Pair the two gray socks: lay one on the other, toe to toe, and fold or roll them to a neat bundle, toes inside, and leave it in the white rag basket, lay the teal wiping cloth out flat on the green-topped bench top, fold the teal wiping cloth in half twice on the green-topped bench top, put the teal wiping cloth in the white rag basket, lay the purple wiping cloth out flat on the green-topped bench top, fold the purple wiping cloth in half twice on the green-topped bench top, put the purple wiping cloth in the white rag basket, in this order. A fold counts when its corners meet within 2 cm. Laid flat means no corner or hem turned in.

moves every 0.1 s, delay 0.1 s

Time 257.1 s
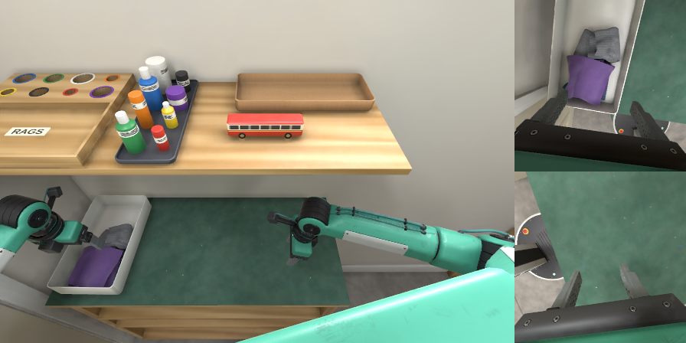C549 R526688332483598501511500599062e621625296 L378669331500599514600500498100e358621232

hold
L502499499
hold
hold
hold
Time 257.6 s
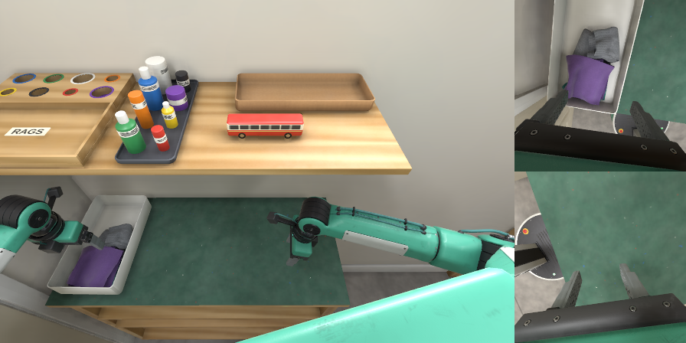C549 R526688332483598501511500599062e621625296 L378669331500599514600500498100e358621232

L505503495496497501500
L511508490491494502500
L518513485485490503500
L522516482481488504500
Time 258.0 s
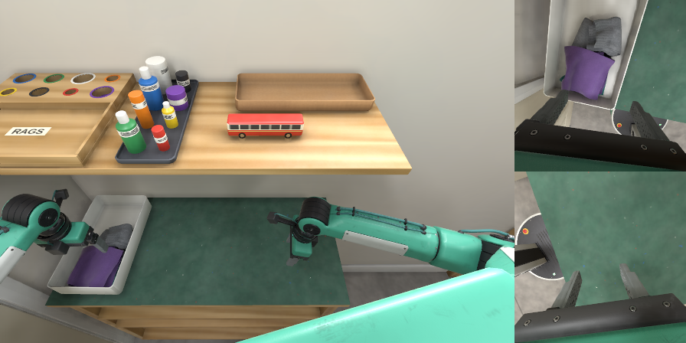C549 R526688332483599502511500599062e621625296 L381671328497600504600502505100e359623234

L519514484483490504500
L513509488488493503500e507503516
L507503493494496502500e501498510
L501500497
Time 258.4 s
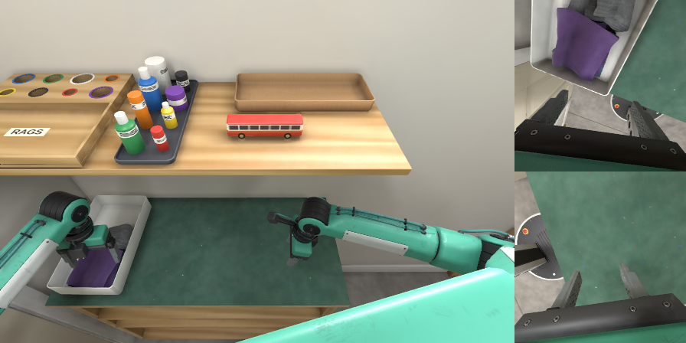C549 R526688331483598501511500599062e621625295 L388677322493598481598510517100e364627242

hold
hold
L498502502501501499494
L494506506502502499468
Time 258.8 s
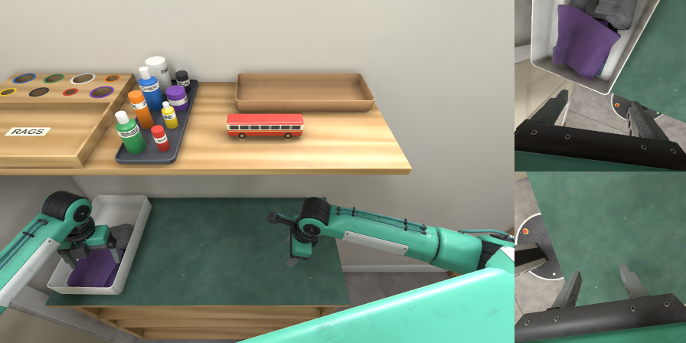C549 R526688331483598501511500599062e621625296 L388677322493598481598511517100e365627243

L488511510504504498500
L484515514506506498468
L481517516507507497500
L480518517507507497468
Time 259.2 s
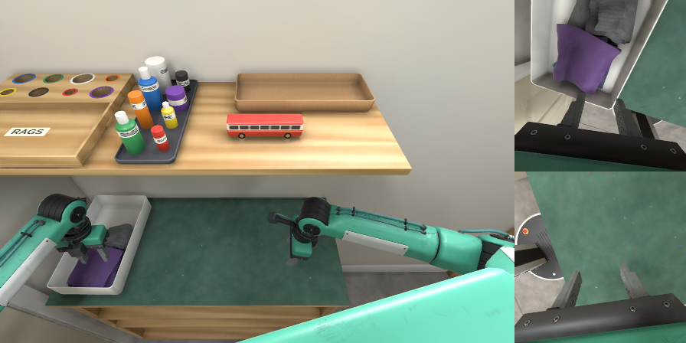C549 R526688331483598501511500599062e621625296 L382683327495599488599507511041e364626243

L480519517507507498500
L482520517506507498487
L485520514505506498500
L488521509504504499500
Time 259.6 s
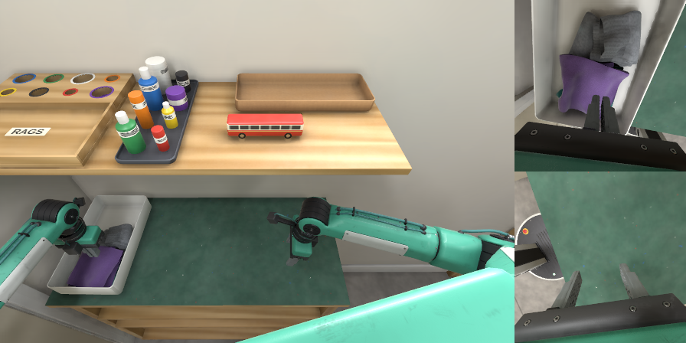C549 R526688331483598501511500599062e621625296 L374692336499600497600501501004e365626244

L492523504
L496524502
L497523501501500500500
L496520501
